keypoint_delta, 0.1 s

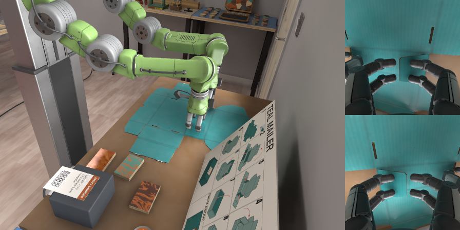R 129 562 749, 7 98 21, 32 -22 92, 29, tips 18 -22 132, 18 23 130, -18 23 130, -18 -24 132. L 169 562 864, -8 97 -21, 33 23 92, 25, tips 18 21 130, 18 -20 130, -18 -20 130, -18 20 129. Base. Camera 593, 4 58 82, 100 -6 0

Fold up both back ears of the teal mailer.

R498518500500501497503498505t500498500i500501500m500501500r500501500 L499518501501501503498498494t500502500i500497501m500497501r500506503 B500500500
